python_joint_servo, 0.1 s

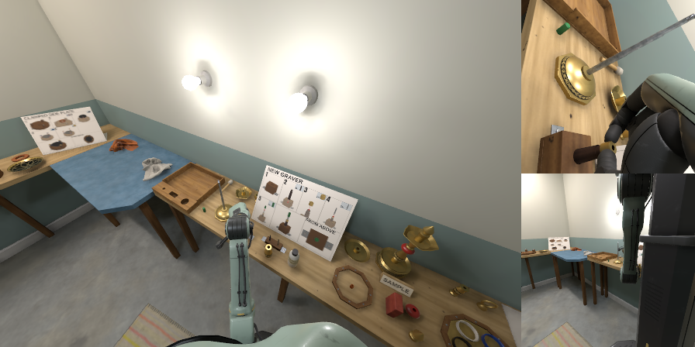R joints 43 6 123 -2 -81 -27, 462 -365 87, -4 -38 -92, 92 -37 11, 3, tips 22 39 128, 24 68 131, 8 54 76, -13 52 67. Torso joints 594. Base. Head -48 40. Camera 87 -63 784, 51 -57 -64, -74 -67 0
arm.servo_j([0.743, 0.097, 2.152, -0.036, -1.413, -0.475])
arm.gripper.move(0.003)
arm.move_thumb(0.022, 0.039, 0.128)
arm.move_index(0.024, 0.068, 0.131)
arm.move_middle(0.008, 0.054, 0.076)
arm.move_ring(-0.013, 0.052, 0.067)
torso.move(0.594)
base.move(0.000, 0.000, 0.000)
head.move(-0.836, 0.699)

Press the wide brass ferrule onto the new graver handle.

arm.servo_j([0.743, 0.087, 2.142, -0.036, -1.394, -0.475])
arm.gripper.move(0.000)
arm.move_thumb(0.023, 0.048, 0.125)
arm.move_index(0.026, 0.060, 0.127)
arm.move_middle(0.008, 0.054, 0.077)
arm.move_ring(-0.013, 0.051, 0.068)
